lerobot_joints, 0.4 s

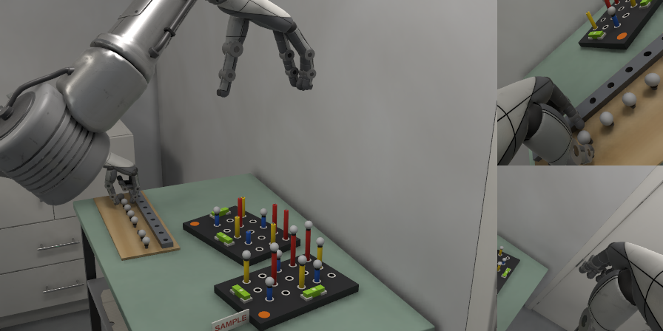R joints 65 91 -20 93 -91 96 -159, 538 -426 564, 0 0 -100, 100 0 0, 104, tips 9 -10 133, 25 112 135, 7 113 135, -11 113 131. L joints 1 72 -34 118 30 -41 46, 505 432 38, 0 0 -100, -99 15 0, 14, tips 15 -29 134, 17 -72 135, 7 -47 80, -11 -43 71. Torso joints 832. Base. Camera 148 -1282 792, 37 86 -36, 92 -40 0
{"right_j1.pos": 64.6, "right_j2.pos": 90.6, "right_j3.pos": -19.8, "right_j4.pos": 93.1, "right_j5.pos": -91.0, "right_j6.pos": 95.8, "right_j7.pos": -159.2, "right_grip.pos": 100, "right_thumb_x.pos": 8.8, "right_thumb_y.pos": -10.0, "right_thumb_z.pos": 133.1, "right_index_x.pos": 24.9, "right_index_y.pos": 112.2, "right_index_z.pos": 134.9, "right_middle_x.pos": 6.5, "right_middle_y.pos": 112.7, "right_middle_z.pos": 135.3, "right_ring_x.pos": -11.4, "right_ring_y.pos": 113.1, "right_ring_z.pos": 131.3, "left_j1.pos": 0.7, "left_j2.pos": 72.4, "left_j3.pos": -34.0, "left_j4.pos": 117.7, "left_j5.pos": 30.2, "left_j6.pos": -41.4, "left_j7.pos": 46.1, "left_grip.pos": 13, "left_thumb_x.pos": 15.1, "left_thumb_y.pos": -29.5, "left_thumb_z.pos": 134.1, "left_index_x.pos": 16.7, "left_index_y.pos": -71.9, "left_index_z.pos": 135.3, "left_middle_x.pos": 7.1, "left_middle_y.pos": -46.8, "left_middle_z.pos": 80.1, "left_ring_x.pos": -10.5, "left_ring_y.pos": -43.4, "left_ring_z.pos": 71.1, "t1.pos": 831.8, "forward.pos": 0.0, "left.pos": 0.0, "turn_left.pos": 0.0}

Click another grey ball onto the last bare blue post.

{"right_j1.pos": 64.6, "right_j2.pos": 90.6, "right_j3.pos": -19.8, "right_j4.pos": 93.1, "right_j5.pos": -91.0, "right_j6.pos": 95.8, "right_j7.pos": -159.2, "right_grip.pos": 100, "right_thumb_x.pos": 8.8, "right_thumb_y.pos": -9.9, "right_thumb_z.pos": 133.1, "right_index_x.pos": 24.9, "right_index_y.pos": 112.2, "right_index_z.pos": 134.9, "right_middle_x.pos": 6.5, "right_middle_y.pos": 112.7, "right_middle_z.pos": 135.4, "right_ring_x.pos": -11.4, "right_ring_y.pos": 113.1, "right_ring_z.pos": 131.4, "left_j1.pos": 0.6, "left_j2.pos": 72.4, "left_j3.pos": -34.0, "left_j4.pos": 117.6, "left_j5.pos": 30.3, "left_j6.pos": -41.2, "left_j7.pos": 46.0, "left_grip.pos": 5, "left_thumb_x.pos": 16.5, "left_thumb_y.pos": -35.9, "left_thumb_z.pos": 134.1, "left_index_x.pos": 16.8, "left_index_y.pos": -65.7, "left_index_z.pos": 135.4, "left_middle_x.pos": 7.0, "left_middle_y.pos": -46.9, "left_middle_z.pos": 80.3, "left_ring_x.pos": -10.6, "left_ring_y.pos": -43.9, "left_ring_z.pos": 71.1, "t1.pos": 831.8, "forward.pos": 0.0, "left.pos": 0.0, "turn_left.pos": 0.0}
